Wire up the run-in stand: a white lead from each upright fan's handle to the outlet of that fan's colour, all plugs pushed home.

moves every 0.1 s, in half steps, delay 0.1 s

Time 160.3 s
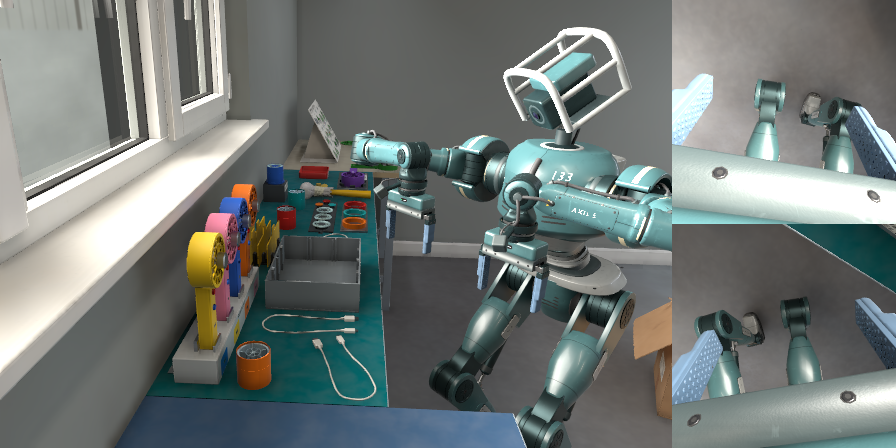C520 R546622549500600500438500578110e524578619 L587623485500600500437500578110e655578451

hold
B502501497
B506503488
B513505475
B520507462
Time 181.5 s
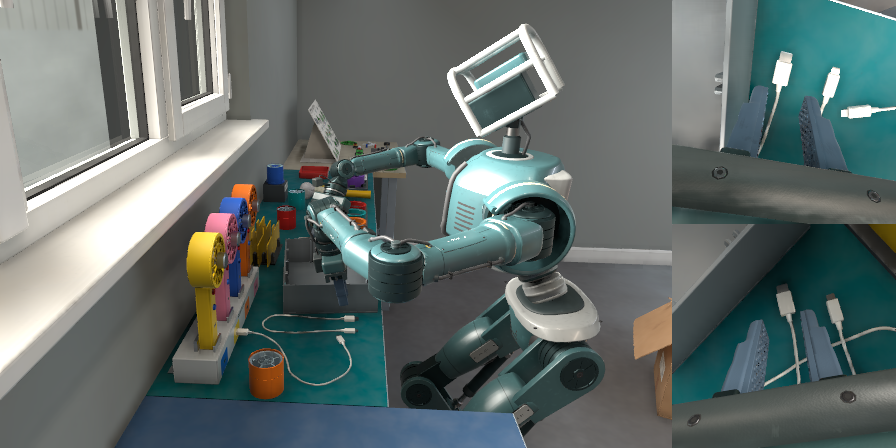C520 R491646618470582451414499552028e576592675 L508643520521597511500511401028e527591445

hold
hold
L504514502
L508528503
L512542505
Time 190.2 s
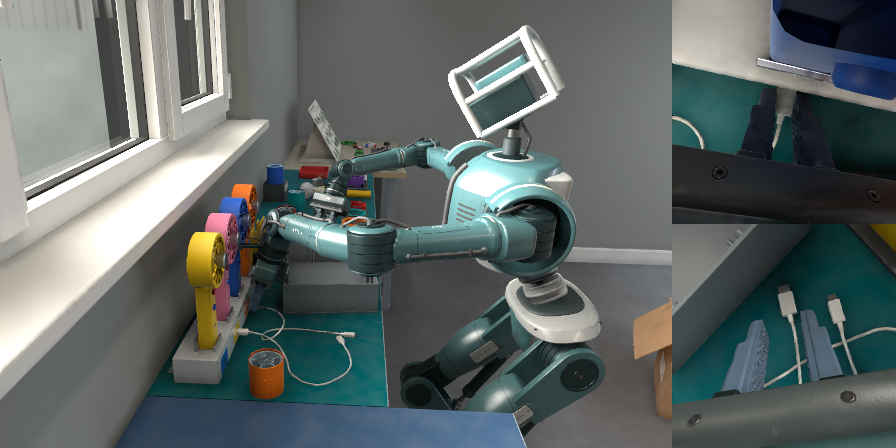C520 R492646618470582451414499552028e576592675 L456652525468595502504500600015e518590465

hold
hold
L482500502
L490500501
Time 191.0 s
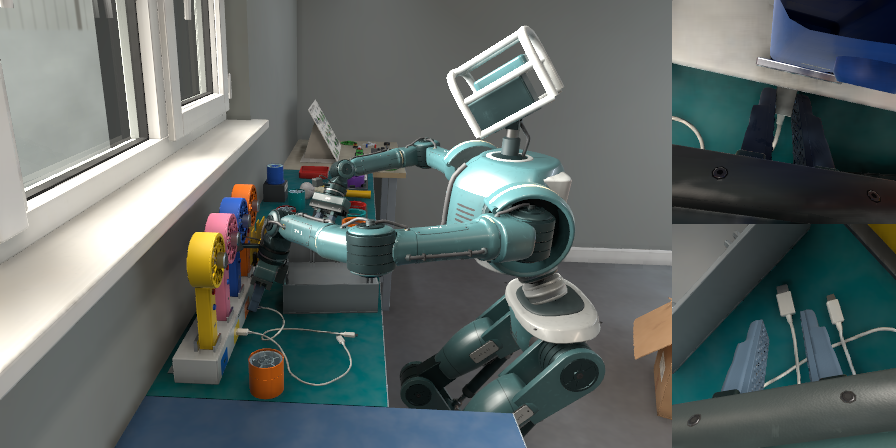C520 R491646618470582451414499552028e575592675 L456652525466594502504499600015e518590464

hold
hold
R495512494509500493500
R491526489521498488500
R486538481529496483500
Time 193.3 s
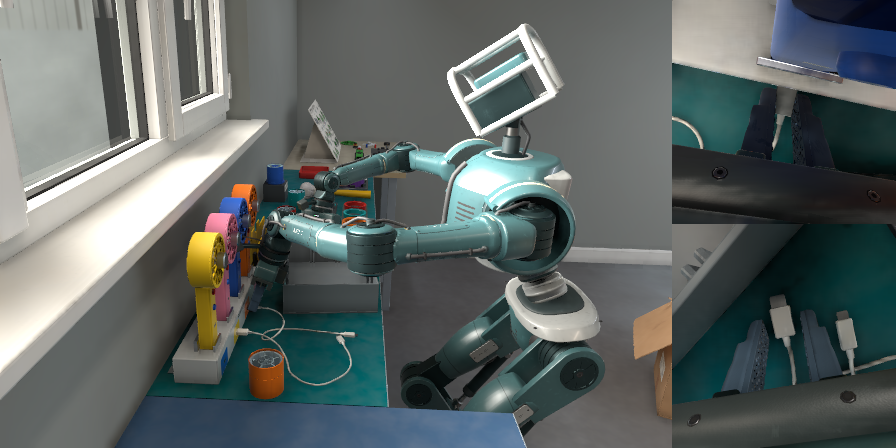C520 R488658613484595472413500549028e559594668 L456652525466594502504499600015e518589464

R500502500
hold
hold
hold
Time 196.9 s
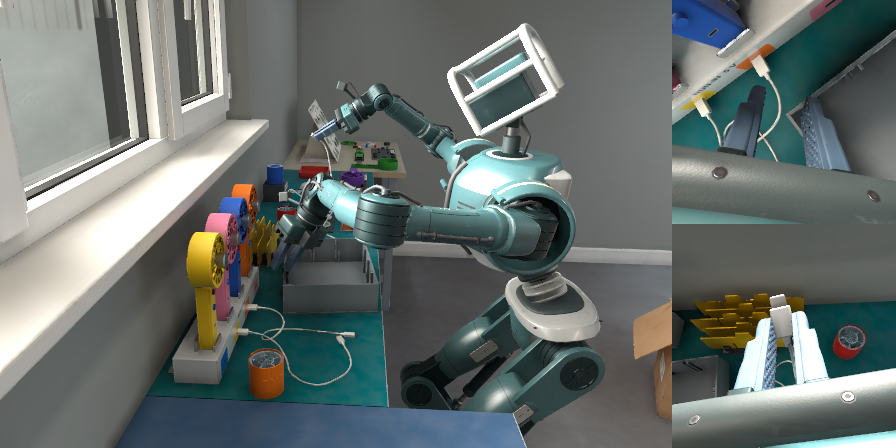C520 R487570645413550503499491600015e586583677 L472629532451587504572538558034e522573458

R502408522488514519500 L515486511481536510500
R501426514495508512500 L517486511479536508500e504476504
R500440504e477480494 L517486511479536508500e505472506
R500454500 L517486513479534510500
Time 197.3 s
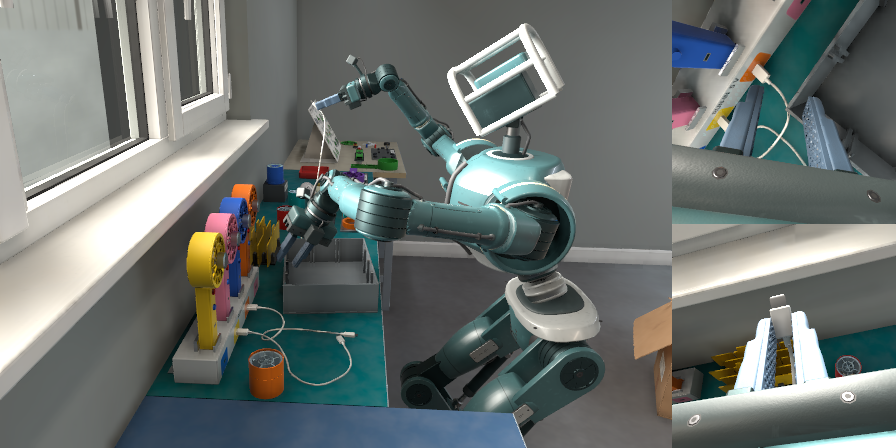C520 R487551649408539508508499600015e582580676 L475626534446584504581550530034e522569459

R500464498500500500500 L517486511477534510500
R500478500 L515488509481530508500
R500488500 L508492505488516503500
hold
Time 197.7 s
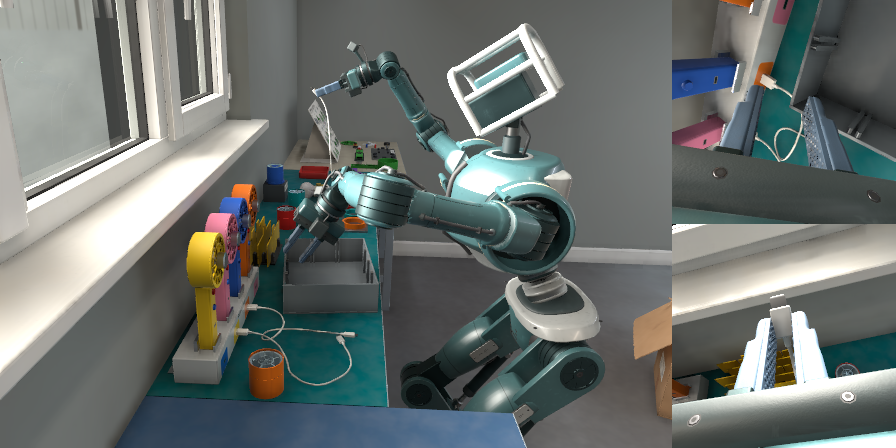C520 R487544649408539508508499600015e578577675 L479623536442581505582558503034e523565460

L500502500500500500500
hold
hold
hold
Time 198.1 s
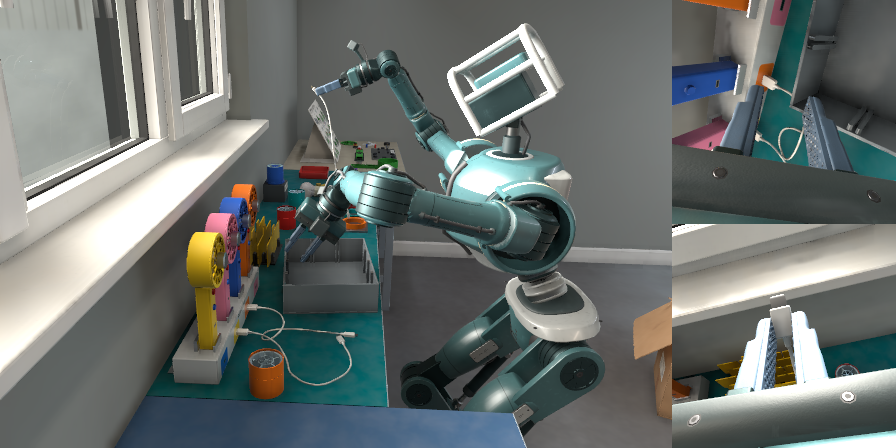C520 R487544649408539508508499600015e578577675 L479623536442581505582558502034e523565460

hold
R500502502
R498502502
hold
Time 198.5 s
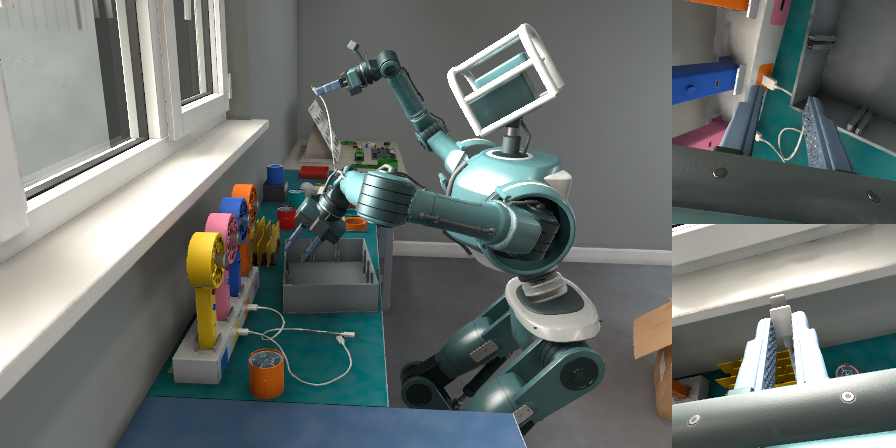C520 R487544649408539508508499600015e578578675 L479623536442581505582558503034e523565460

hold
hold
R501478494 L507494505490514505500
R501458486 L513488509481528508500
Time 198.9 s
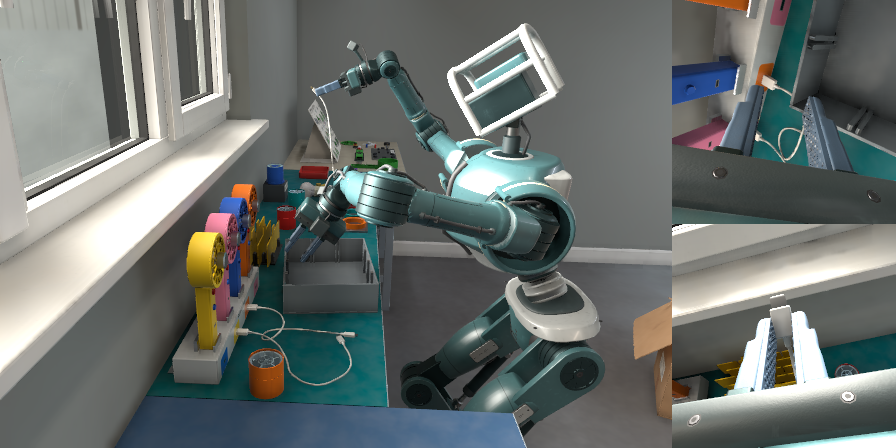C520 R487544649408539508508499600015e577577674 L479623536442581505581558502034e523565461

R498450476 L517484511475534510500
R495452464 L517484511475534510500
R496454452 L519486510475534508500
R495456438 L519486510475532508500
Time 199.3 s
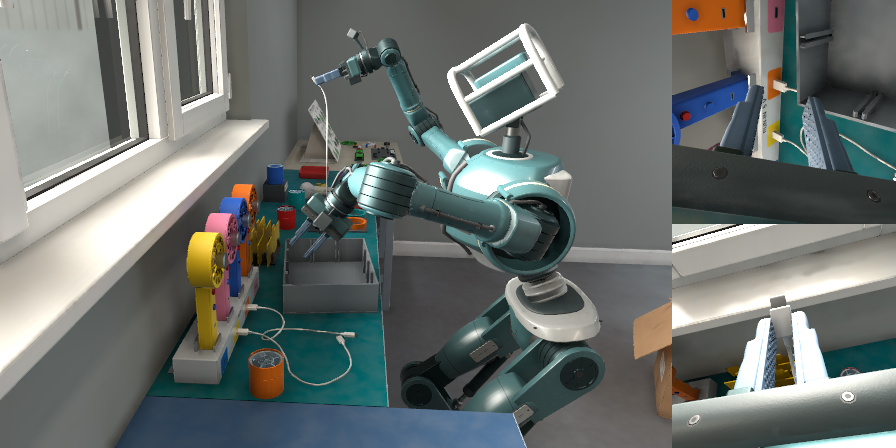C520 R486534643408539508508500600015e568570670 L482620539437578505574561471034e524561463

R491460424e457452468 L517486511473532510500
R490462415 L515486511473532510500
R491464400 L517486513473532510500
R488466387 L517484511473530510500e510470517
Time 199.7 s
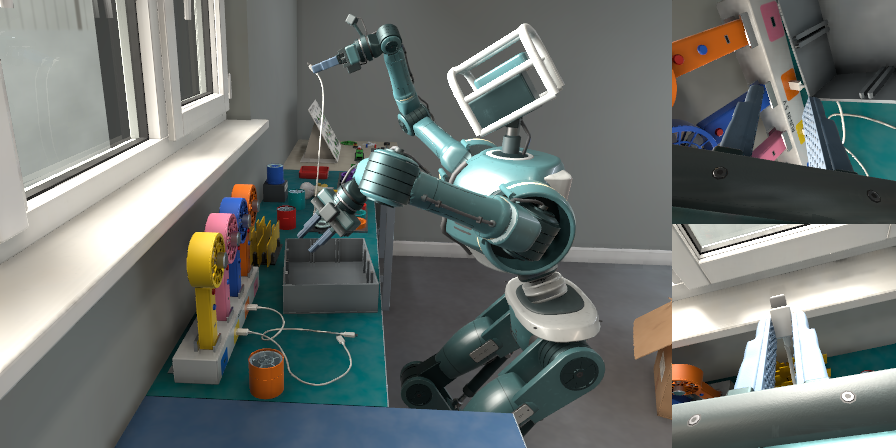C520 R485525626408539508508500600015e558559662 L486617541433574505559557443034e525556466

R485470375 L517486511473530508500
R486472367 L519486510471530509500
R486476367e454440412 L517486511471530511500
R487478373e464444409 L517484511471530511500
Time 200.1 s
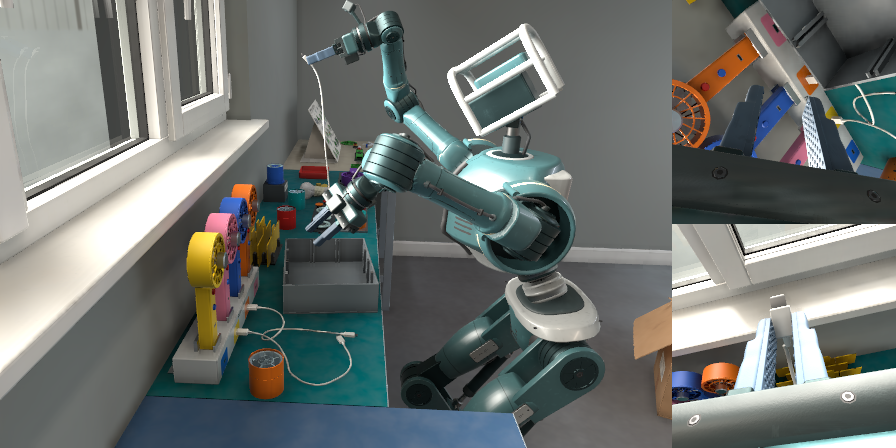C520 R482519599408539508508499600015e547547645 L490614543429570505540546421034e527550469

R488480385e470454412 L517484511471528511500
R488484393e476462416 L519486510471528511500
R490490409 L519486512469528509500
R491494420 L517484513469528509500
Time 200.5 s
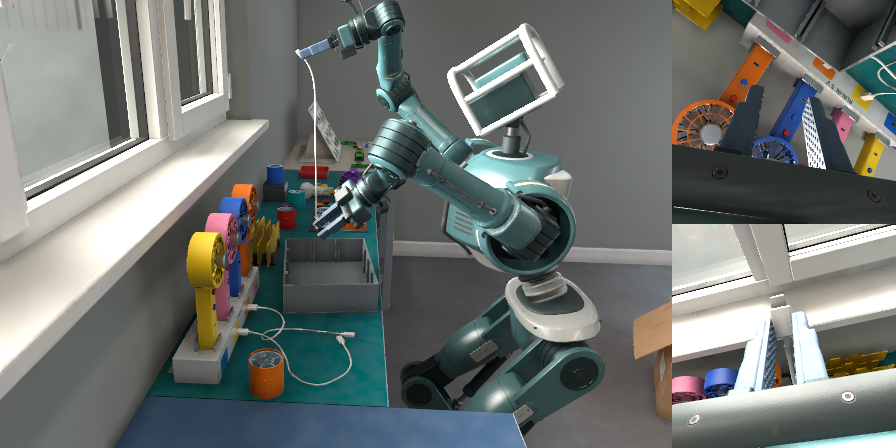C520 R479515575408539508509499600015e541538627 L494611546425566506518529406034e529545474

R492500436 L517486515469528511500
R493502446 L514488517469526511500
R494500460 L509492531475522508500
R498500472 L502498544480516506500
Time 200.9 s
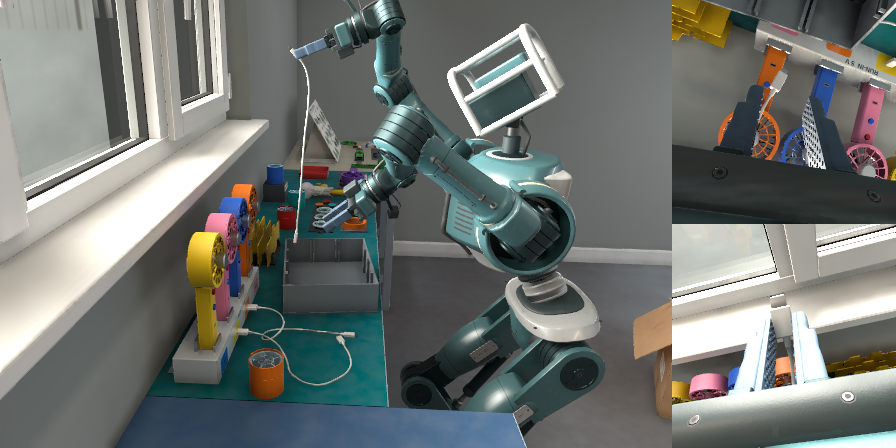C520 R478514562408539508508500600015e539536616 L497608549421561506497507400034e532541480

R499500484 L496504543
L493504535
R500500498 L494502519500500500500
L499502506
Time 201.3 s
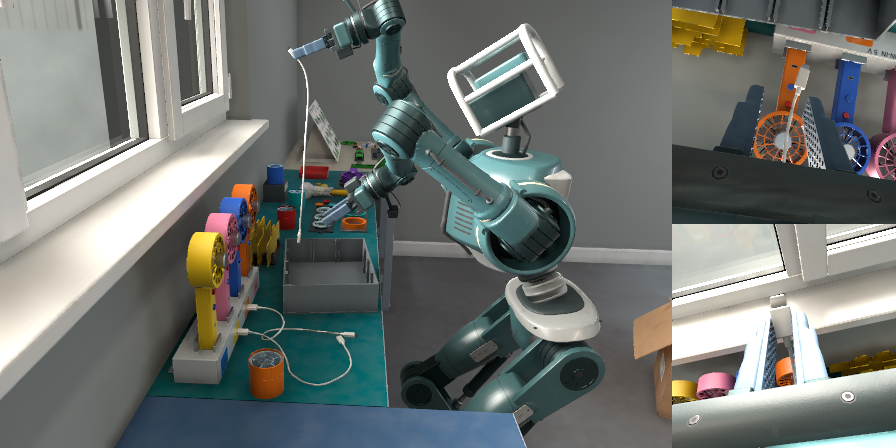C520 R477514559408538508508500600015e539535615 L496609557421561506492500400034e531542487

hold
hold
hold
hold
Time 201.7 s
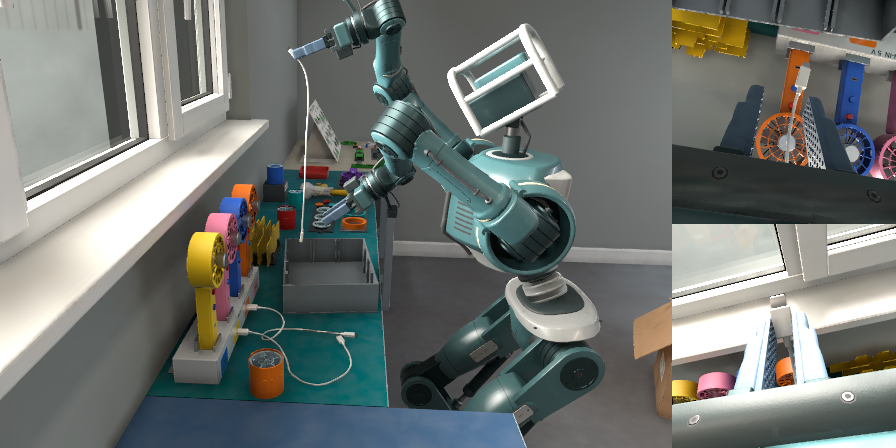C520 R477514559408538508508500600015e539536615 L496609558421561506492500400034e531542487

hold
hold
hold
hold
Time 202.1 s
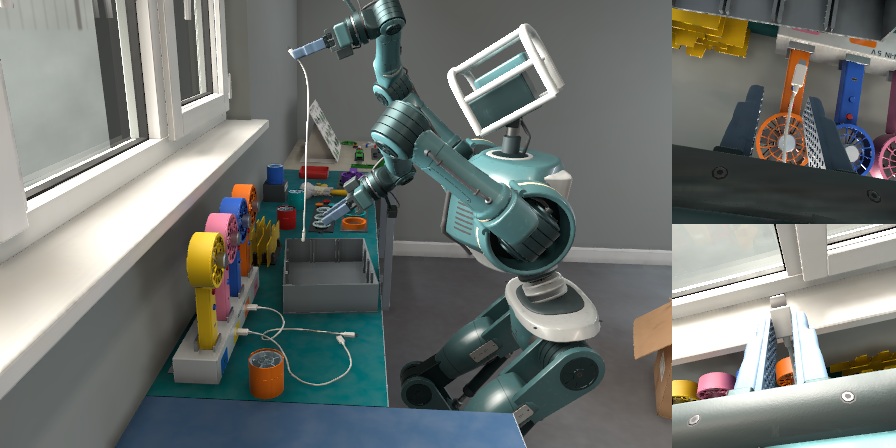C520 R477514559408538508508500600015e539536615 L496609558421561506492500400034e531542487

hold
hold
hold
hold
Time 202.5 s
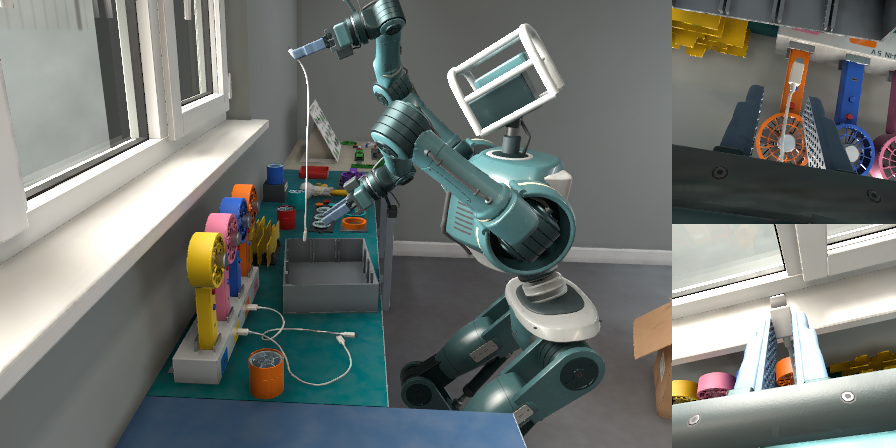C520 R477514559408538508508500600015e539536615 L496609558421561506492500400034e531542487

hold
hold
hold
hold
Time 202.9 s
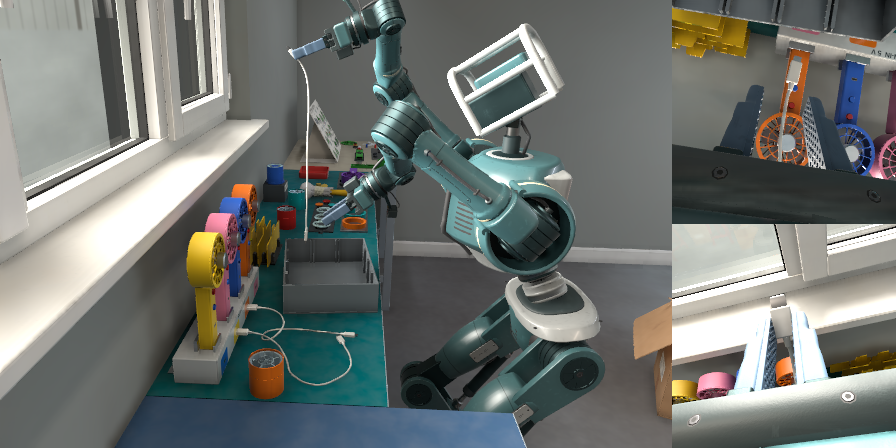C520 R477514559408538508508500600015e539536615 L496609558421561506492500400034e531542487

hold
hold
hold
hold
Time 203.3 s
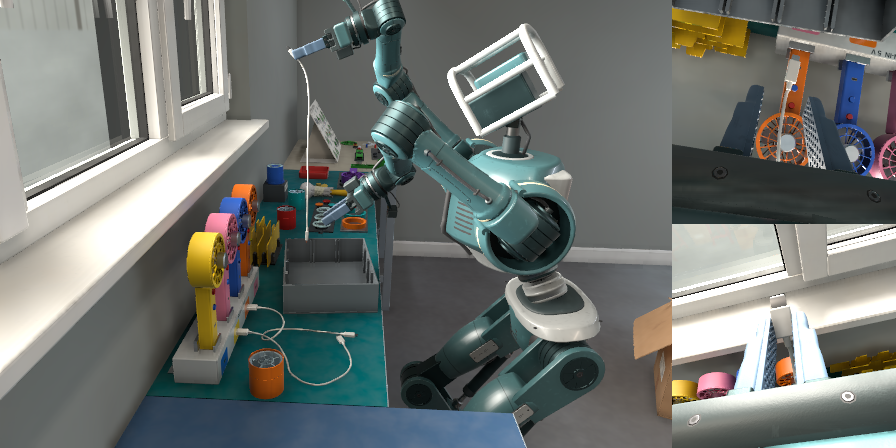C520 R477514559408538508508500600015e539536615 L496609558421561506492500400034e531542487

hold
hold
hold
hold
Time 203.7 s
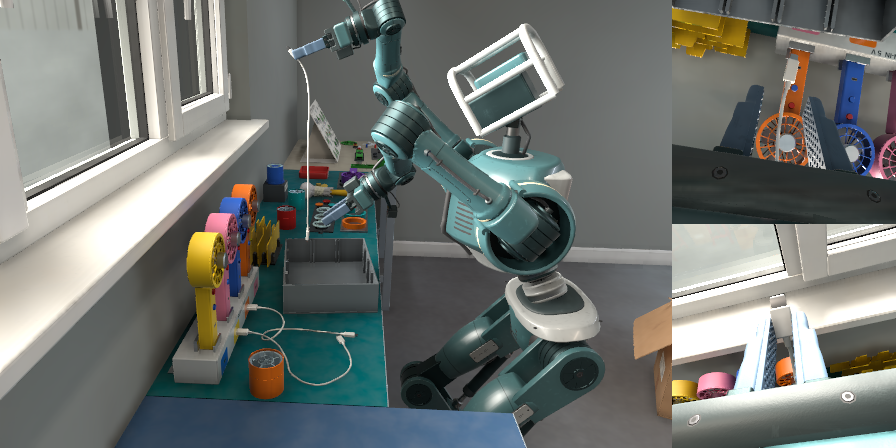C520 R477514559408538508508500600015e539536615 L496609558421561506492500400034e531542487

hold
hold
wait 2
L488510499498500502500
L476522500496498504500e495508516
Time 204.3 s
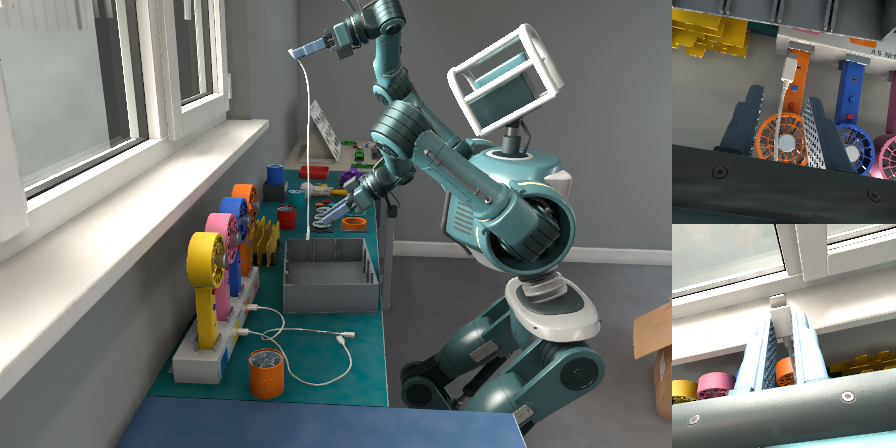C520 R477514559408538508508500600015e539536615 L496609558421560506492500400034e530542487

L466532499497496506500
L462534499497494506500
L466530499
L472520500498498502500
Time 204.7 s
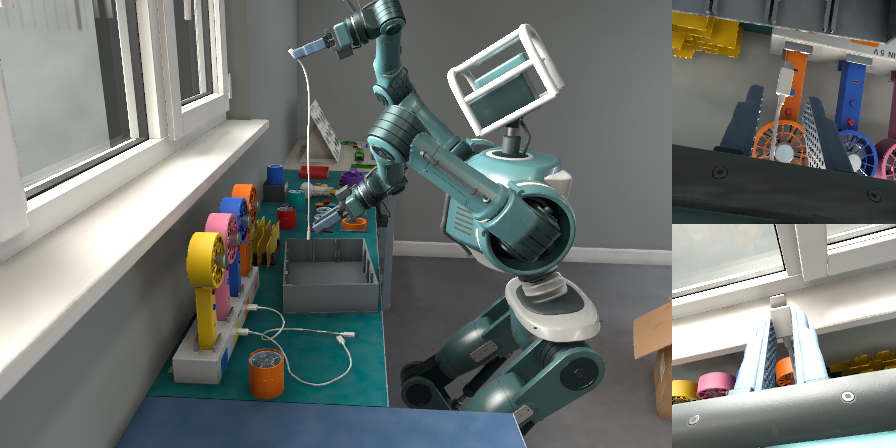C520 R477514559408538508508500600015e539536615 L489616557418557502495497400034e528546492

L480514500
L486510499
hold
hold
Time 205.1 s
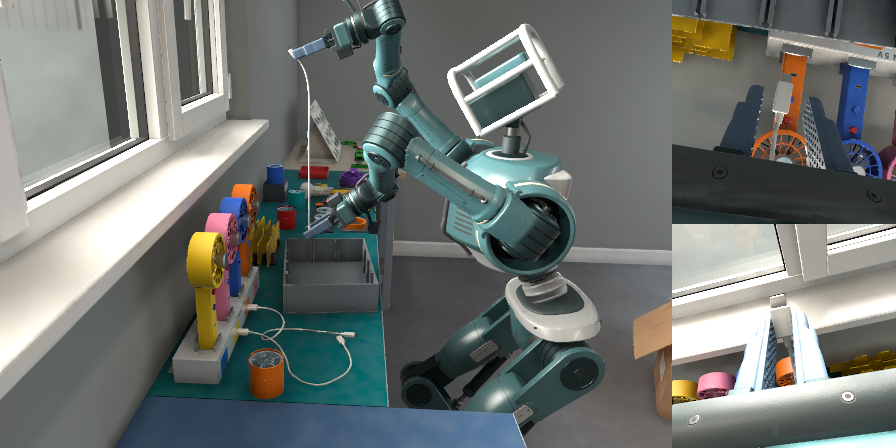C520 R477514559408538508508500600015e539536615 L485618557418557501496496400034e527548492

L500500500
hold
L500500500500500500466
hold
hold
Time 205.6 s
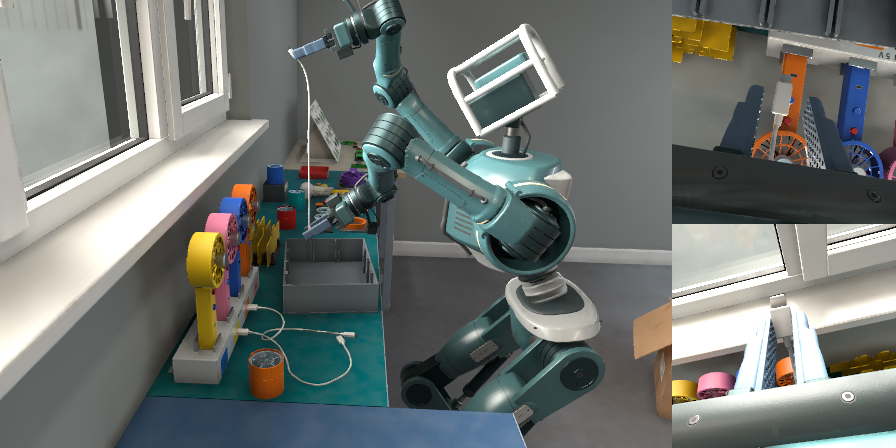C520 R477514559408538508508500600015e539536615 L485618557418557501496496400027e527548492

hold
hold
hold
hold
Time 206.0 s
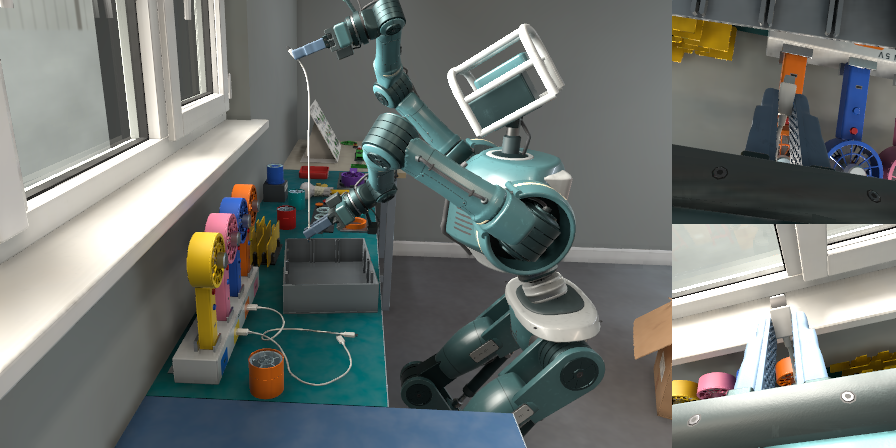C520 R477514559408538508508500600015e539536615 L485618557418557501496496400011e527548492

hold
R501510516500500498500 L504500476499500492500
R501524536500500496500 L511502445499500484500
R500538550499500492500e501522554 L516498414498498476500
R501552558499500490500e501528562 L521494394498498474500
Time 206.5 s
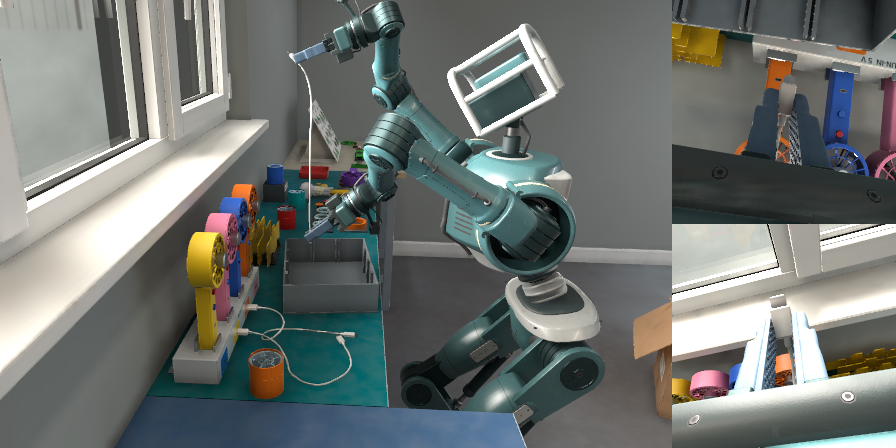C520 R477519565409541507508500600015e539538621 L487618547424565501496496400011e528546481

R501578562499500488500e496544571 L523488379500498472500
R502604564499500484500e495558575 L525486373499498470500
R501632558498500478500e494568573 L525482375497498470500
R502656546498500474500e496574565 L522478384498498472500
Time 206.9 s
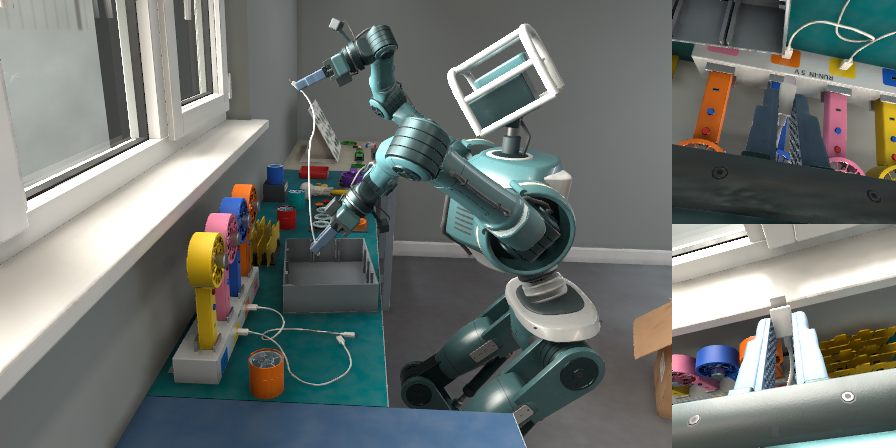C520 R478540578414551507508500600015e538550637 L492615521439579500496496400011e538544452

R498686528497500470500e493584555 L517472398498498472500
R497704508497500466500e485586535 L513472415503496470500
R492680477498498456500e469564495 L505482445525476468500
R485644447497496446500e454542456 L497492470547454468500
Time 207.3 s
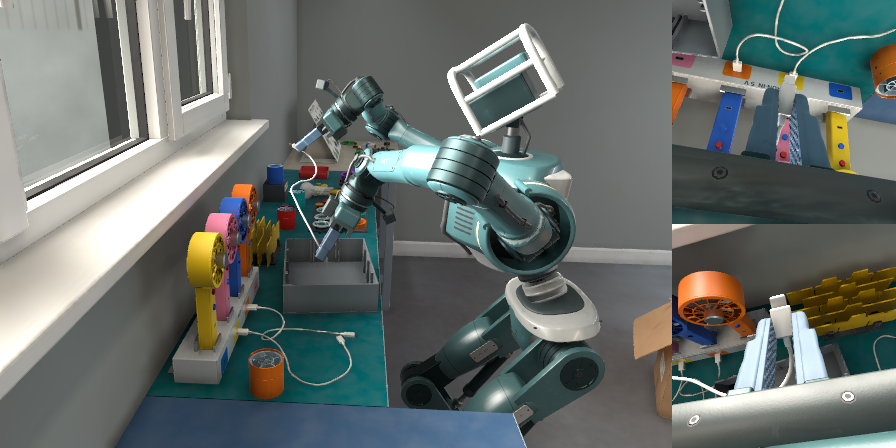C520 R478580580430571505507500600015e535567644 L495610503457590503503504400011e550549434

R482624431497496442500e448532434 L494498482557442465500
R484616431497496446500e452536432 L497496486555440461500
R488606431499496462500 L497494486550440455500
R492592430498498478500 L497494484546440450500
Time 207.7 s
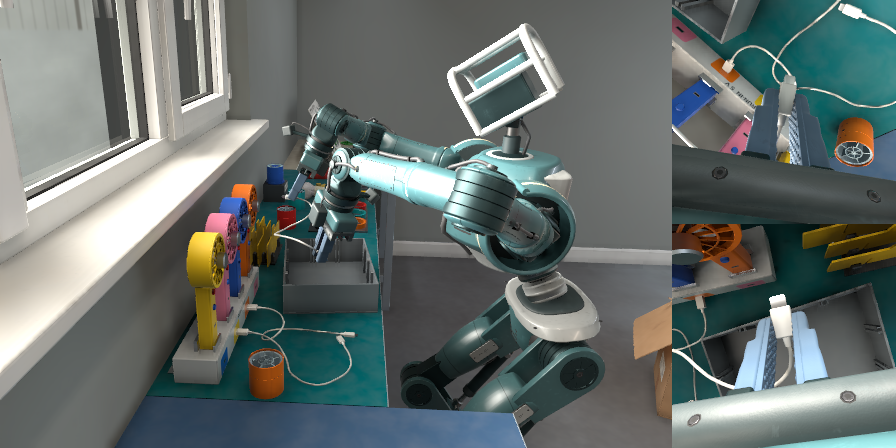C520 R474605566461592503504499600015e524575630 L494609500478594526549534420011e553557426

R494582430499500490500 L497496484541440446500e503522488
R492574434 L497496484533438443500e498512496
R486572453 L493498487527436443500e494512499
R477568472 L485504489521432446500e492510501
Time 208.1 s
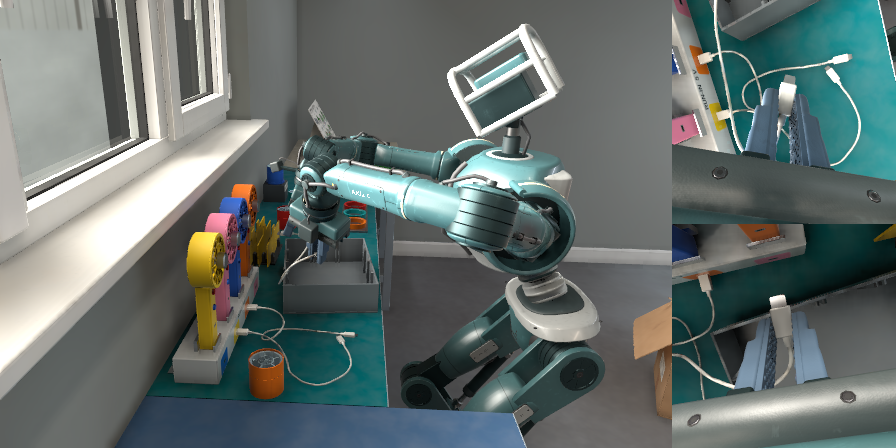C520 R472622552465594503504499600015e520582619 L493608496499589546590521461011e553561424

R475558488 L477512492512424455500e494508501
R476546498 L470522497501420466500e496506500
R482532502 L462532501492414481500e495494507
R490518501 L454540506485412491500e493482513
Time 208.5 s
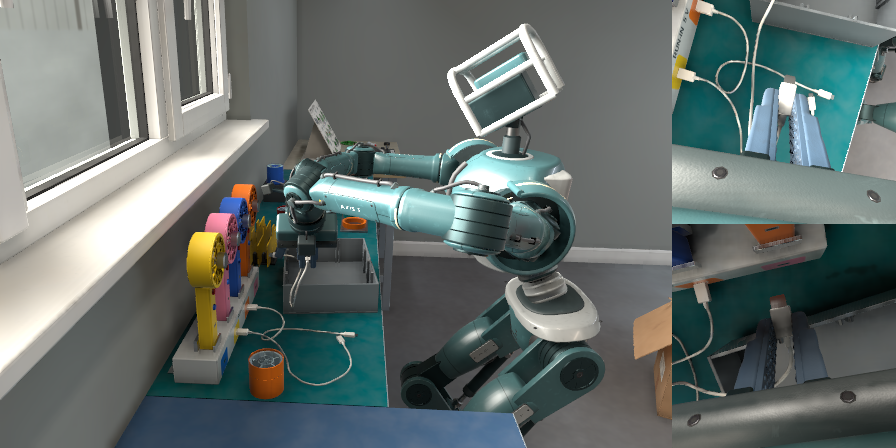C520 R467633551465594502504499600015e519587617 L487613495493587548598497519011e551562425

R496508500 L452540506486410501500e489480517
L452540506490410505500e486474523
L454536506499414510500e485464531
L458532504501420512500e481462538
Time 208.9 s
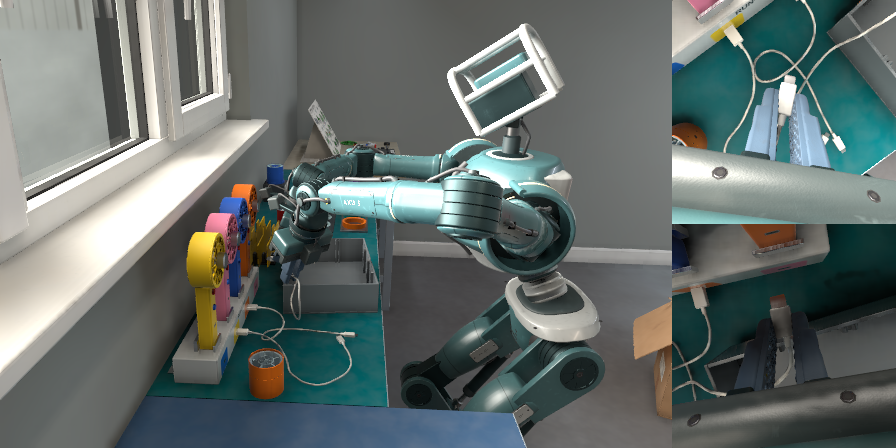C520 R467634551465594502504499600015e519588616 L476621497466589528567502575011e548556430

L460532504505424514500e471486535
L458534504510426517500e462518525
L454534504512432519500e454544520
L446534507510448517500e452556520
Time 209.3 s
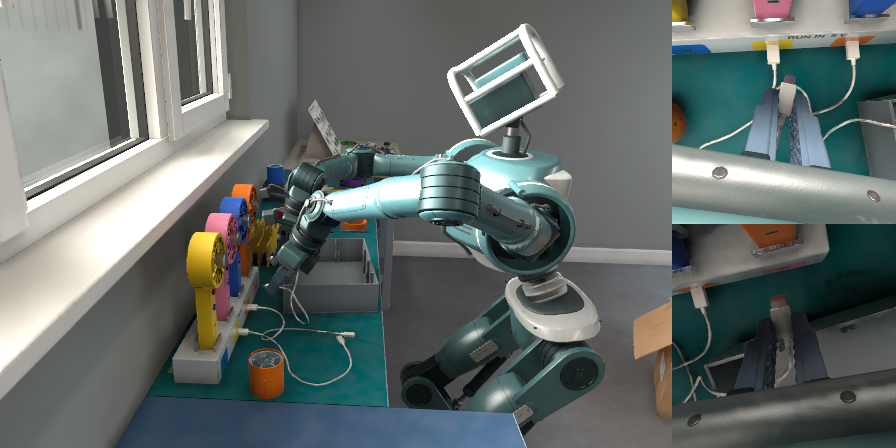C520 R467634551465594502504499600015e519588617 L467629498445583509519502598011e541558436

L446532507507466511500e458546524
L454528504
L464518503
L476512502
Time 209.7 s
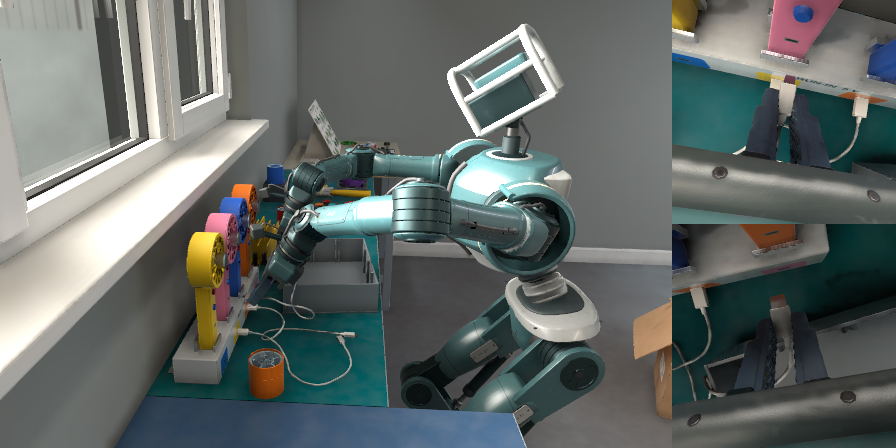C520 R467634551465594502504499600015e519588617 L458634499440580503504499600011e534565441

L486508501
hold
hold
L500500500500498500500
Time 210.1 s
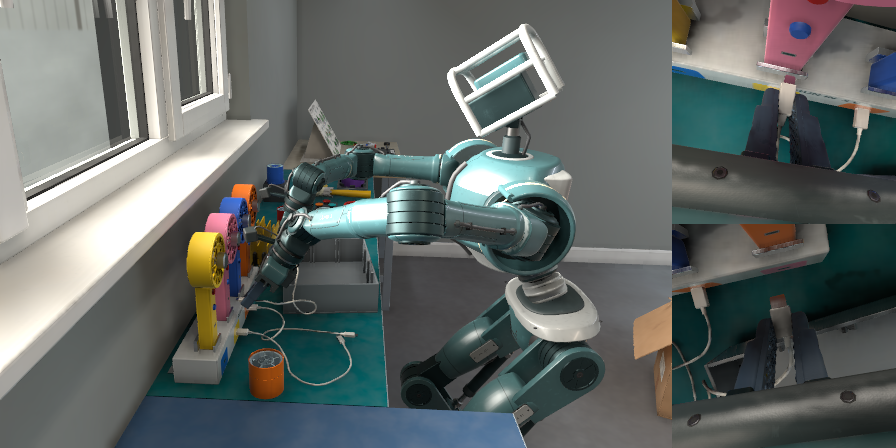C520 R467634551465594502504499600015e519588617 L456635499440580503505499600011e533566442

L500500500
hold
hold
R484524505
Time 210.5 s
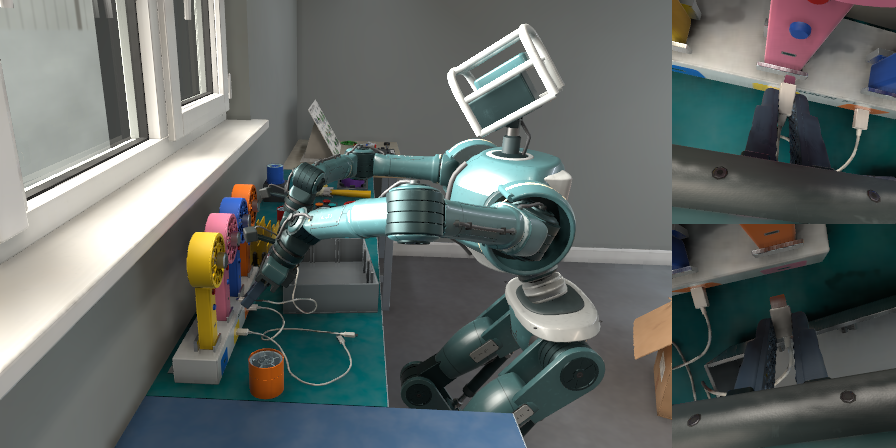C520 R467634551465594502504499600015e519588617 L456635499440580503504499600011e532566442

R469548509500502502500
R469562509
R478560506
R488562503
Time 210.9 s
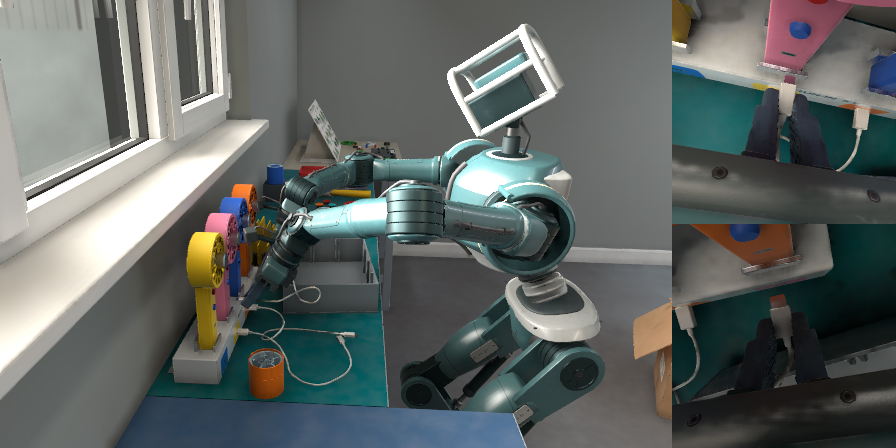C520 R461645553464593503505499600015e519594615 L456635499440580503504499600011e532566442

R494558501
R498538500e502514500
R498516500e500502498
R496504500e497498494
